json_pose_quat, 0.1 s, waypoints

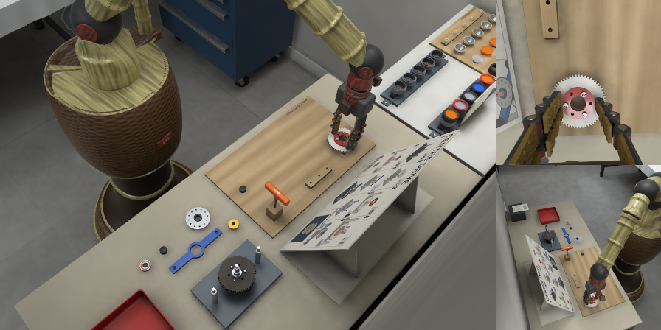R 658 294 46, 0 -1 -100, -99 15 -1, 51. Base. Camera 908 -507 1039, -34 45 -83, 79 61 1
{"arm": {"position": [0.658, 0.294, 0.046], "rotation": [0.000, 0.653, -0.757, 0.004], "gripper": 0.051}, "base": [0.000, 0.000, 0.000]}

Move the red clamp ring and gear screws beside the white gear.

{"arm": {"position": [0.659, 0.294, 0.046], "rotation": [0.003, 0.650, -0.760, 0.003], "gripper": 0.063}, "base": [0.000, -0.001, 0.000]}
